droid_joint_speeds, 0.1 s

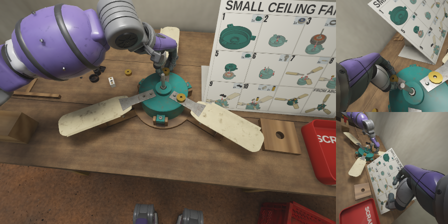R joints 96 104 -45 106 123 -80 -33, 364 -416 323, 0 -1 -100, 74 67 0, 16, tips 17 25 106, 17 69 108, 6 44 74, -10 40 66. L joints 87 40 -67 114 47 -71 37, 510 49 95, 0 0 -100, -85 53 0, 20, tips 15 -30 124, 24 -65 125, 6 -65 125, -10 -40 66. Torso joints 407. Base. Head 6 61. Camera 160 6 468, 48 5 -88, 10 -100 0

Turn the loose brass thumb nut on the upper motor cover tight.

[0.00, -0.01, 0.00, -0.01, 0.00, 0.00, 0.00, 0.83, 0.000, 0.000, 0.000, 0.000, 0.000, 0.000, 0.000, 0.000, 0.000, 0.000, 0.000, 0.000, 0.21, 0.09, -0.05, -0.54, 1.47, 0.59, -2.27, 0.97, 0.013, -0.076, -0.030, -0.011, 0.038, -0.013, -0.009, 0.031, -0.023, 0.000, 0.000, 0.000, 0.000, 0.000, 0.000, 0.00, 0.00, 0.00]
